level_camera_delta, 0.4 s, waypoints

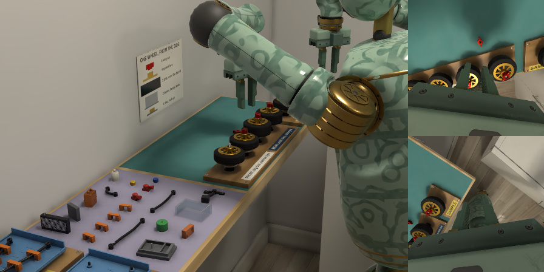R 361 428 1646, 0 100 0, 94 0 35, 29. L 104 456 1421, 2 100 -1, 82 -1 57, 23. Camera 558, -1 36 93, 100 1 0

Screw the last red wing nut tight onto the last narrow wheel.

R500500500 L482549533500442500500
